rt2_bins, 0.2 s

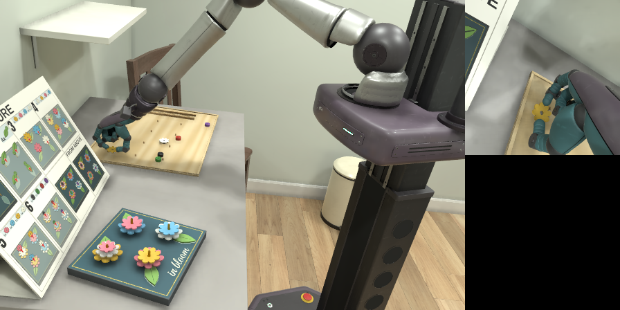R 604 -345 847, 0 1 -100, 85 -53 0, 13, tips 18 26 107, 18 65 107, 6 44 67, -10 42 60, -22 40 54. Base. Camera 660 720 1429, -33 -82 -48, -94 31 11

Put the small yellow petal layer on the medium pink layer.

0 114 159 136 128 128 128 231 128 128 128 128 128 128 128 128 128 128 128 128 128 128 127 128 128 128
